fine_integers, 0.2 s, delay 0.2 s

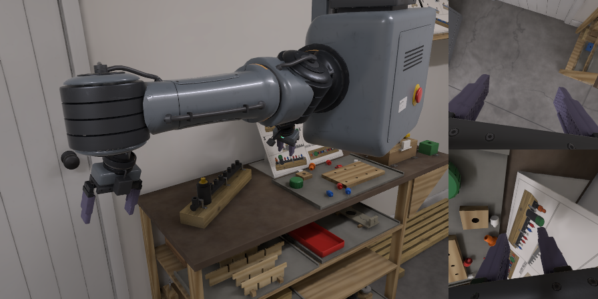R 460 -439 127, 25 -45 -86, 97 8 24, 42. L 406 433 270, 31 15 -94, -15 -97 -21, 94. Base. Camera -290 824 692, 61 -71 -36, -77 -64 -5
46031,-43898,12725,18287,18740,-2112,4152,40633,43297,26990,-29124,2617,-4403,9400,0,0,0

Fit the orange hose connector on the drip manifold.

41468,-53664,10063,14821,20507,-4708,4153,40648,43286,26947,-29118,2613,-4393,9400,17,17,-1
